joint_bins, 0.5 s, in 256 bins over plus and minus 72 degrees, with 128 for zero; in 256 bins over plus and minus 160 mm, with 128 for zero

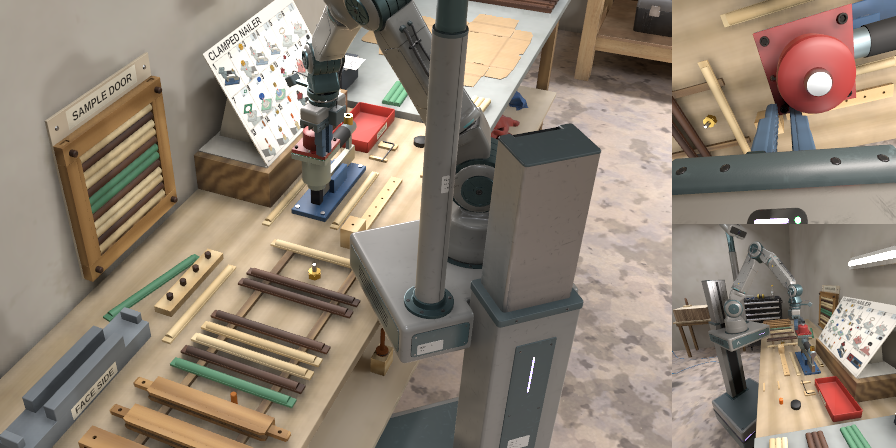R joints -63 28 -45 119 29 44 -38, 442 188 193, 0 0 -100, 62 -79 0, 12. Torso joints 533. Base. Camera -1114 654 1179, 77 -24 -59, -31 -95 -1

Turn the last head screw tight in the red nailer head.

113 136 109 128 144 134 194 0 128 128 128 128
